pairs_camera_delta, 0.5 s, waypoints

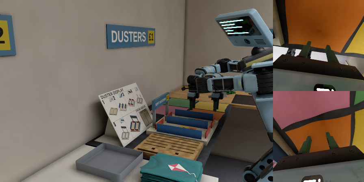R 422 123 1772, 2 98 21, 52 -19 83, 50. L 568 126 1681, 2 98 22, 52 -19 83, 50. Base. Camera 551, -1 -98 -21

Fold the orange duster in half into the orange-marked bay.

R: position x=+0 y=+34 z=+6 rotation rx=+0.0 ry=+0.0 rz=+0.1 | L: position x=+1 y=+47 z=+11 rotation rx=+0.1 ry=+0.1 rz=+0.0 | base forward=+0 left=+0 turn_left=+0.0
